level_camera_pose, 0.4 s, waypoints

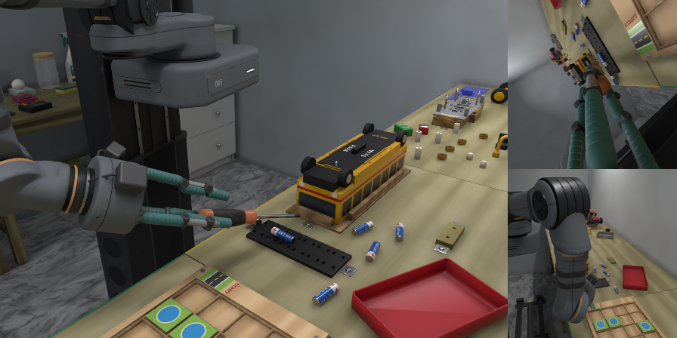R -60 340 566, 81 41 42, -20 87 -46, 37. Base. Camera 461, 0 42 91, 100 0 0
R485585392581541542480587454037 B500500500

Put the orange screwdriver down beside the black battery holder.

R478599397597525501475597494001
